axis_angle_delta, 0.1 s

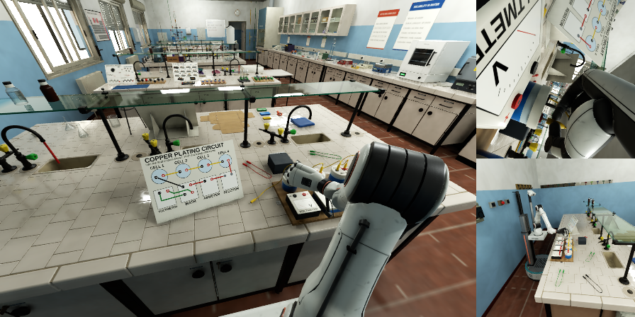R 650 -274 1027, 90 -32 -30, 35 93 5, 0, tips 24 50 155, 26 76 157, 9 64 89, -14 61 80, -31 59 72. Base. Camera 27 139 1599, 80 -15 -58, -18 -98 0

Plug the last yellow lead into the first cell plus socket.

position: 0.1 0.1 -0.2; rotation: 0.87 0.34 -0.37 0.1; thumb: 0.2 1.0 -0.4; index: 0.2 -0.8 -0.4; middle: 0.0 0.0 0.0; ring: 0.0 0.0 -0.1; little: 0.1 0.0 0.1
base: 0.0 0.0 0.0
